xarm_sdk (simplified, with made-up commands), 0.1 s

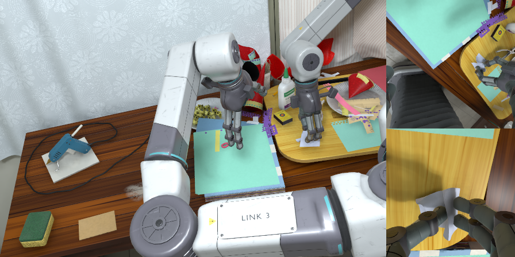R 424 -191 68, -12 10 -99, -75 65 16, 4, tips 0 -11 145, 12 11 146, -12 10 146. L 488 12 257, 0 -37 -93, 0 -93 37, 126, tips 0 75 145, 12 -74 147, -12 -74 147. Camera 24 723 917, 53 -58 -62, -80 -58 -14
right.set_servo_cartesian([424.3, -191.2, 67.7, 171.0, -0.3, -130.9])
right.set_gripper_position(29)
right.move_thumb(0.0, -11.2, 144.8)
right.move_index(11.5, 10.7, 146.0)
right.move_middle(-11.5, 9.9, 145.8)
left.set_servo_cartesian([488.4, 12.5, 257.5, 158.2, 0.1, 0.0])
left.set_gripper_position(850)
left.move_thumb(0.0, 75.1, 145.4)
left.move_index(11.5, -74.1, 146.5)
left.move_middle(-11.5, -74.1, 146.5)

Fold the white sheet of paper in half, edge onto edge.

right.set_servo_cartesian([424.5, -190.9, 68.0, 171.0, 0.0, -130.4])
right.set_gripper_position(36)
right.move_thumb(0.0, -12.1, 144.8)
right.move_index(11.5, 10.9, 146.1)
left.set_servo_cartesian([488.3, 12.5, 257.5, 158.2, 0.1, 0.0])
